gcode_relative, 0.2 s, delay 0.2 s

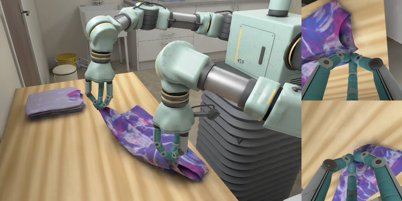R 645 -81 110, 16 3 -99, -97 -18 -16, 3, tips 0 -4 148, 11 7 147, -10 6 147. L 520 231 106, 0 0 -100, -19 98 0, 0, tips 0 6 148, 8 -7 147, -7 -1 146. Base. Camera 731 632 509, -31 -82 -49, -93 36 0

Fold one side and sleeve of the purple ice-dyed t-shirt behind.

T1 G91 G1 X16.0 Y3.6 Z-23.2 A0.3 B-2.1 C0.0 S25.8
T2 G91 G1 X9.5 Y1.9 Z-11.3 A0.0 B0.0 C0.0 S24.8
